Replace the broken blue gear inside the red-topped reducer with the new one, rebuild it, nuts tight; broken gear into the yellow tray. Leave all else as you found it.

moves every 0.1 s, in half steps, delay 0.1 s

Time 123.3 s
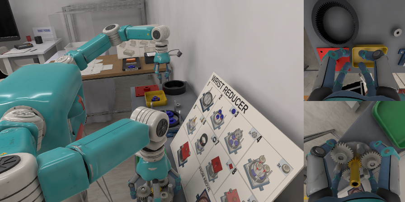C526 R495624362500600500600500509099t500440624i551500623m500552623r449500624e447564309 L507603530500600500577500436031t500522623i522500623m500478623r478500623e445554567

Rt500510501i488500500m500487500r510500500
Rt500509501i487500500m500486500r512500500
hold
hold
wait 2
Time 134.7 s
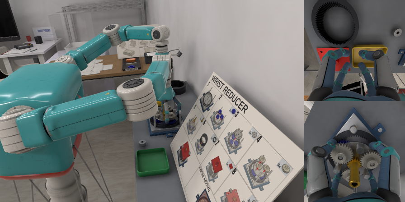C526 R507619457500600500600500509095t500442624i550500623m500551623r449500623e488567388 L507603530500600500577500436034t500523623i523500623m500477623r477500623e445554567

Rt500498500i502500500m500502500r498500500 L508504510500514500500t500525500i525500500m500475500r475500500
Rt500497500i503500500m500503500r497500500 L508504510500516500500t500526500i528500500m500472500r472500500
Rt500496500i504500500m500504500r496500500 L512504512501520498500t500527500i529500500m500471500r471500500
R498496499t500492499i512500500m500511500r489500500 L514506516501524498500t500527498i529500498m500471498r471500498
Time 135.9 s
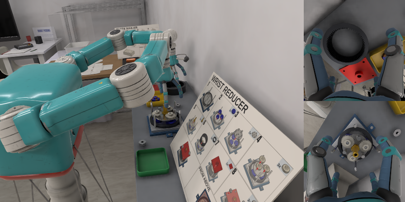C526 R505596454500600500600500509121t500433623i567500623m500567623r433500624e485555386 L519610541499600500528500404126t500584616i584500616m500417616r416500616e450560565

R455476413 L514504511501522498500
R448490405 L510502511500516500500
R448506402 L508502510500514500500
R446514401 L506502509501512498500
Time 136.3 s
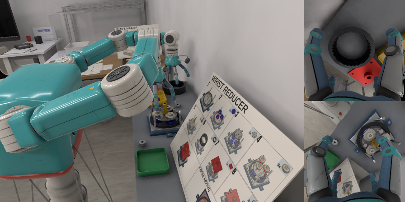C526 R496593437501600500600499509121t500433623i567500623m500567623r433500624e485553370 L521611543500600500515500401126t500584616i584500616m500417616r416500616e451561564

R446520401 L504500505501508498500
R448524402501502503500
R450526406e459510402 L498498499
R452526410e451504409
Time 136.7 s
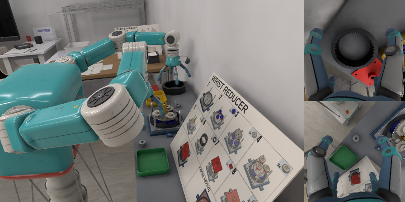C526 R485599416500600500600500508121t500433623i567500623m500567623r433500624e480556347 L522612544500600500510500401126t500584616i584500616m500417616r416500616e452561563

R459522425e456510426
R470516446e466510449
R483508471
hold
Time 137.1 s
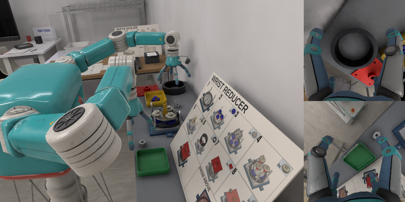C526 R478604401500600500600500508121t500433623i567500623m500567623r433500624e470557331 L522612544500600501510501401126t500584616i584500616m500417616r416500616e452561563

hold
hold
L498516503
L499536506
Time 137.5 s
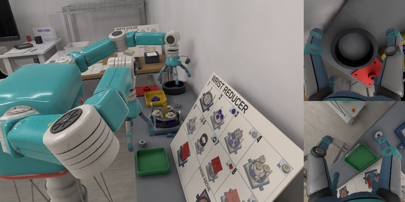C526 R478604401500600500600500508121t500433623i567500623m500567623r433500624e470557330 L522612544500600501511500401126t500584616i584500616m500417616r416500616e452561563

L499544506
L499540502
L497524501
hold
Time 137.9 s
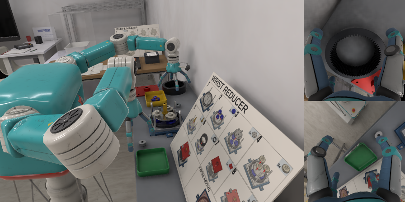C526 R478604401500600500600500508121t500433623i567500623m500567623r433500624e470557330 L522622545500600501511501401126t500584616i584500616m500417616r416500616e452566564

L498496499
hold
L498496499
hold
Lt500491506i492500505m500507505r508500505
Lt500487507i489500507m500511507r512500507
Lt500487506i489500506m500511506r512500506
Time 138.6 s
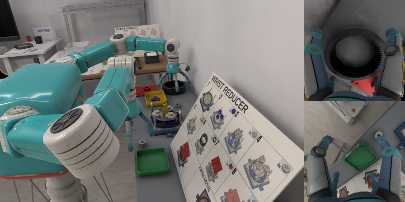C526 R478604401500600500600500508121t500433623i567500623m500567623r433500624e470557330 L522622545500600500511500401126t500583617i583500617m500417617r417500617e452566564

Lt500490503i489500504m500513504r512500504
Lt500504498i488500502m500512502r510500502
Li495500501m500507501r502500501
Lt500490503i477500505m500521505r524500505
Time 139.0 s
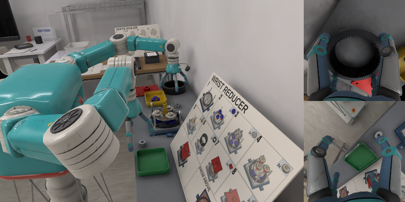C526 R478604401500600500600500508121t500433623i567500623m500567623r433500624e470557330 L522622545500600501511500401126t500575622i571500622m500430622r428500622e452566565

Lt500472506i452500503m500546503r549500503
Lt500459505i434500495m500564494r567500494
Li434500494m500564493
L498484499
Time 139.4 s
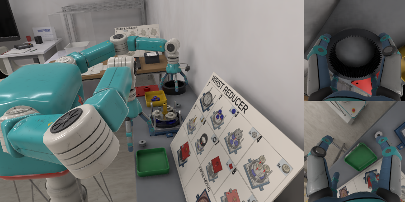C526 R478604401500600500600500508121t500433623i567500623m500567623r433500624e470557330 L522622545500600501511501401126t500572622i569500623m500433624r430500623e452566565

L498462496
L496442479i436500493
L488430450498500499500
L483438424
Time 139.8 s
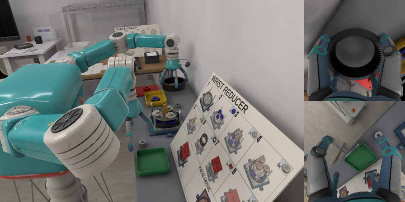C526 R478604401500600500600500508121t500433623i567500623m500567623r433500624e470557330 L522615542500600500511500401126t500572623i569500623m500433624r430500623e452563564

L481454409
L480466403
L480466403
L480466403
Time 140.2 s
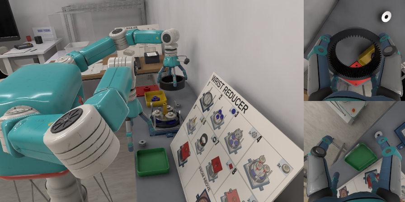C526 R478604401500600500600500508121t500433623i567500623m500567623r433500624e470557330 L518606523500600500511500401126t500572623i569500623m500433624r430500623e454558559

L479466400
L478468402498500499500e517478457
L478468402495500497500e515476457
L478468402494502494500e513476456
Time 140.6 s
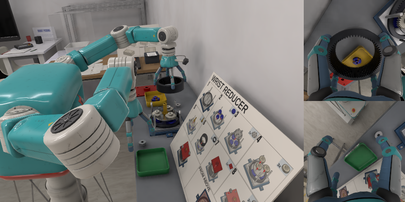C526 R478604401500600500600500508121t500433623i567500623m500567623r433500624e470557330 L513599499501600499511499401126t500572623i569500623m500433624r430500623e459553548

L478466402494500494500
L478470402496500495500i436499494r566499493
L478476402496500495500i436499494r566499493
L478484402496500495500i436499494r566499493
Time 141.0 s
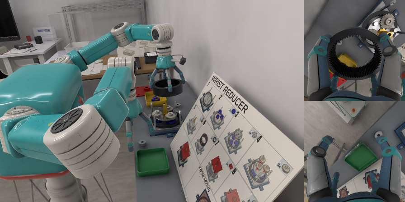C526 R478604401500600500600500508121t500433623i567500623m500567623r433500624e470557330 L510595480505600496510496401126t500572623i569500623m500433624r430500623e462549540

L478488402496500495500i436499494r566499493
L481496416496500495500i436499494r566499493
L486508442i436498494r566498493
L492510471i436498494r566498493
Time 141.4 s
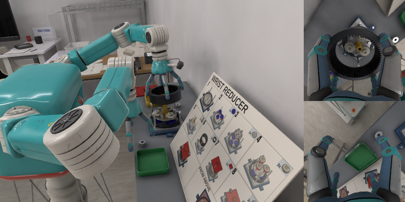C526 R478604401500600500600500508121t500433623i567500623m500567623r433500624e470557330 L506595460508599494510493401126t500572623i569500623m500433624r430500623e465548526

L495502490i436498494r566498493
Li436498494r566498493
Li436498494r566498493
Li436498494r566498493
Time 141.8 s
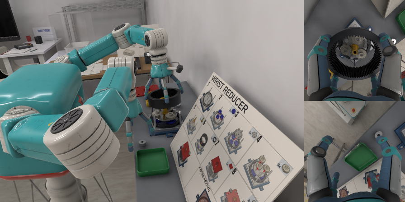C526 R478604401500600500600500508121t500433623i567500623m500567623r433500624e470557330 L506596458508599494510493401126t500572623i569500623m500433624r430500623e465549525

L500498500i436498494r566498493
L500506500i436498494r566498493
L498512499i436498494m501563493r566498493
L497512501i436498494m501563493r566498493
L496510502i436498494m501563493r566498493
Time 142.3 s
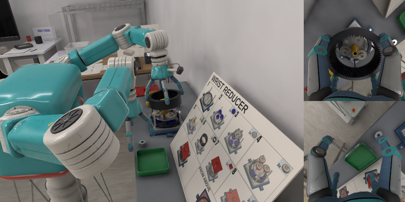C526 R478604401500600500600500508121t500433623i567500623m500567623r433500624e470557330 L506599458508599493510493401126t500572623i569500623m500433624r430500623e466550525

L493508503i436498494m501563493r566498493
L493506503t500462504i436498494m501563493r566498493
L494506501502500501500i436498494m501563493r566498493
L497506501503500502500i436497494m501563493r566498493
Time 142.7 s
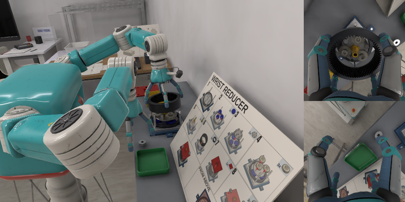C526 R478604401500600500600500508121t500433623i567500623m500567623r433500624e470557330 L505601459508599493510493401126t500572623i569500623m500433624r430500623e466551526

L497508501504500505500i436497494m501563493r566497493
L497508501504500505500i436497494m501563493r566497493
L498510499504500505500i435497494m501563493r566497493
L497508501504500505500i435497494m501563493r566497493
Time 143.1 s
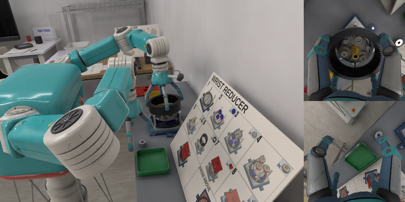C526 R478604401500600500600500508121t500433623i567500623m500567623r433500624e470557330 L505604458505600496511495401126t500572623i569500623m500433624r431500623e467552524

Li435497494m501563493r566497493
Li435497494m501563493r566497493
Li435497494m501563493r566497493
Li435497494m501563493r566497493
L497500501502502501500i435497494m501563493r566497493
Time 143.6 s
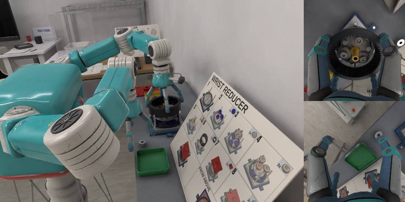C526 R478604401500600500600500508121t500433623i567500623m500567623r433500624e470557330 L506605458503600498511497401126t500572623i569500623m500433624r431500623e467553523

L498508499502502504500i435497494m501563493r566497493
L499516497504500505500i435497494m501563493r566497493
L499524497i435497494m501563493r566497493
L498526499502500501500t500463504i435497494m501563493r566497493
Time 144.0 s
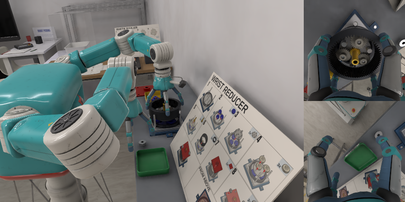C526 R478604401500600500600500508121t500433623i567500623m500567623r433500624e470557330 L506610458500600500510500401126t500572623i569500623m500433624r431500623e468556521

L497524501i435497494m501563493r566497493
L498514499i435497494m501563493r566497493
L498502499i435496494m501563493r566497493
Li435496494m501563493r566496493
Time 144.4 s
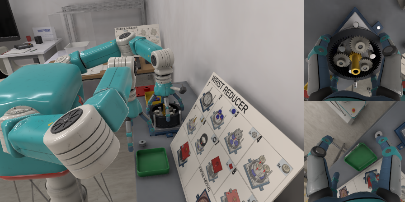C526 R478604401500600500600500508121t500433623i567500623m500567623r433500624e470557330 L506614458500600500510500401126t500572623i569500623m500433624r431500623e469558521

Li435496494m502563493r566496493
Li435496494m502563493r566496493
L497498501t500481504i466498504m501533503r535498504
Lt500499500i500500501m500500501r500500501
Lt500501500i501500500m500499500r499500500
Lt500502500i502500500m500498500r498500500
Lt500503500i502500500m500498500r498500500
Lt500506497i506500497m500492497r494500497
L498484499t500511493i512500493m500487493r488500493
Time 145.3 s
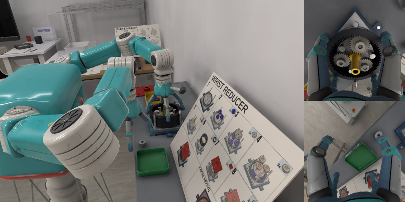C526 R478604401500600500600500508121t500433623i567500623m500567623r433500624e470557330 L506614458500600500510500401126t500576622i574500622m500429623r426500622e469558521

L498462499t500507495i510500494m500489494r491500494
L498444499i506500496
L498442499
L500456500t500499500m500499499
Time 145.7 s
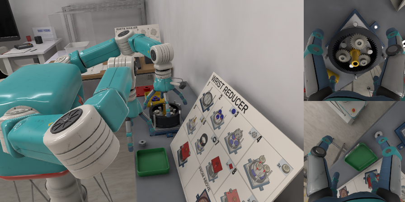C526 R478604401500600500600500508121t500433623i567500623m500567623r433500624e470557330 L506607458500600500510500401126t500585616i583500617m500417618r417500617e468555520

L499478502
hold
hold
hold
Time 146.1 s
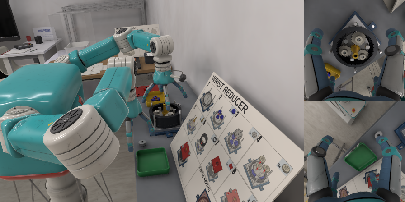C526 R478604401500600500600500508121t500433623i567500623m500567623r433500624e470557330 L506602458500600500510500401126t500584616i584500616m500416617r416500616e467552520

L493494515t500492505i492500505m500509505r507500505
L491490534t500489507i489500507m500512507r511500507
L487490555t500489506i489500506m500512506r511500506
L481492568t500491503i488500503m500511503r513500504e484486565
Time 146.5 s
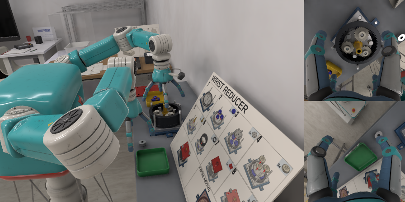C526 R478604401500600500600500508121t500433623i567500623m500567623r433500624e470557330 L504601465500600500510500401126t500574622i575500622m500426622r424500622e466551527

L480496579t500493501i488500501m500510501r512500501
L478500585t500495500i487500500m500512500r513500500
L478506590t500497500i488500500m500512500r511500500
L478506590t500496500i488500500m500511500r512500500
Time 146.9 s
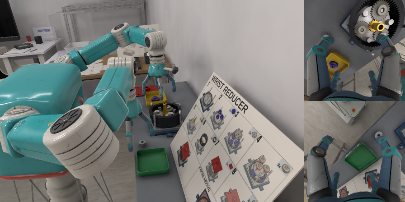C526 R478604401500600500600500508121t500433623i567500623m500567623r433500624e470557330 L500601481500600500510500401115t500567623i561500623m500438623r438500623e462550540

L479508588t500491500i488500500m500512500r512500500
L479512588t500490500i488500500m500512500r512500500
L479516588t500490500i488500500m500512500r512500500
L477516587t500491500i488500500m500512500r512500500
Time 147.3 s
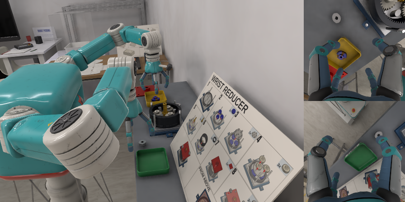C526 R478604401500600500600500508121t500433623i567500623m500567623r433500624e470557330 L496604500500600500510500401092t500557623i548500623m500452623r452500623e454552556

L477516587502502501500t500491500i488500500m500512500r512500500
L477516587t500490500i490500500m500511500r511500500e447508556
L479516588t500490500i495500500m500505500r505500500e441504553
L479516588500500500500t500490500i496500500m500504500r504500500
